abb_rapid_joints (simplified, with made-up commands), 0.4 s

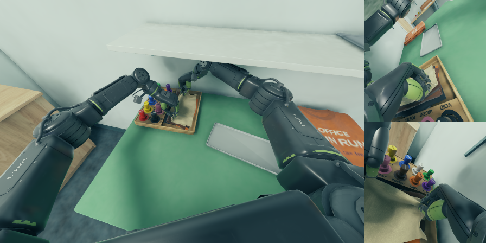R joints 81 27 -78 51 98 -55 -30, 674 -152 61, 3 4 -100, 67 74 5, 0, tips 22 43 122, 25 55 127, 4 35 118, -10 43 56, -22 42 51. L joints 78 10 -76 58 113 -74 -68, 516 -57 54, -3 -11 -99, 32 94 -11, 0, tips 20 -42 121, 25 -55 124, 5 -41 122, -10 -43 56, -22 -42 51. Torso joints 336. Base. Head -12 50. Camera 100 -17 500, 63 -13 -77, -21 -98 0
T_ROB_R: MoveAbsJ [81.0,26.7,-78.2,51.0,97.8,-55.3,-30.3], v10, fine, tool0;
T_ROB_R: g_MoveTo 0.0;
T_ROB_R: Set_thumb [22.4,42.9,122.5];
T_ROB_R: Set_index [24.9,55.0,127.0];
T_ROB_R: Set_middle [4.4,35.2,117.9];
T_ROB_R: Set_ring [-10.0,42.8,56.0];
T_ROB_R: Set_little [-21.9,41.9,51.0];
T_ROB_L: MoveAbsJ [77.5,10.0,-76.5,57.8,113.0,-73.5,-68.1], v10, fine, tool0;
T_ROB_L: g_MoveTo 0.0;
T_ROB_L: Set_thumb [20.2,-41.9,121.1];
T_ROB_L: Set_index [24.7,-55.3,124.3];
T_ROB_L: Set_middle [5.4,-41.3,122.4];
T_ROB_L: Set_ring [-9.7,-42.7,55.9];
T_ROB_L: Set_little [-22.0,-41.6,51.1];
Set_torso [335.8];
Set_base [0.0,0.0,0.0];
Set_head [-12.1,50.0];

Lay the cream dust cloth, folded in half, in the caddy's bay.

T_ROB_R: MoveAbsJ [80.0,26.0,-76.7,50.2,98.8,-53.9,-33.0], v30, fine, tool0;
T_ROB_R: Set_thumb [20.3,72.3,106.0];
T_ROB_R: Set_index [17.8,30.9,115.6];
T_ROB_R: Set_middle [3.5,31.2,115.0];
T_ROB_R: Set_ring [-10.1,43.1,55.9];
T_ROB_R: Set_little [-21.6,41.9,50.9];
T_ROB_L: MoveAbsJ [78.0,10.2,-77.1,58.8,112.0,-73.1,-66.0], v10, fine, tool0;
T_ROB_L: Set_thumb [19.3,-66.6,108.0];
T_ROB_L: Set_index [20.5,-39.9,117.3];
T_ROB_L: Set_middle [3.9,-29.7,114.0];
T_ROB_L: Set_ring [-9.8,-43.0,55.8];
T_ROB_L: Set_little [-21.4,-40.8,51.3];
Set_base [-0.1,0.0,0.0];
